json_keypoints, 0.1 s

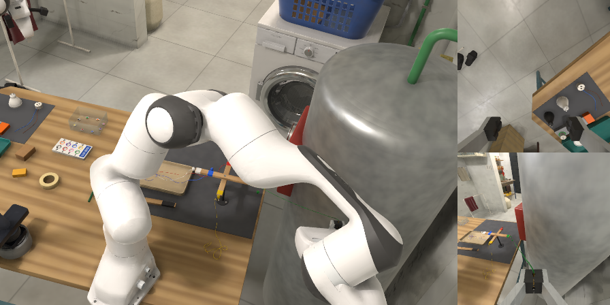R 127 -879 392, 92 26 -31, 27 -96 0, 1. L 722 419 227, 6 -2 -100, -62 -79 -2, 80. Camera -525 -775 1218, 68 17 -72, 32 -95 7
{"right": {"points": [17.0, -910.1, 429.4, 124.1, -869.4, 392.2, 129.7, -889.3, 392.1]}, "left": {"points": [715.0, 421.3, 346.4, 691.1, 379.4, 225.8, 752.7, 458.1, 227.6]}}

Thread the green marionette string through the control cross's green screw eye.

{"right": {"points": [17.1, -910.1, 429.5, 124.0, -868.9, 392.3, 129.9, -889.7, 392.2]}}
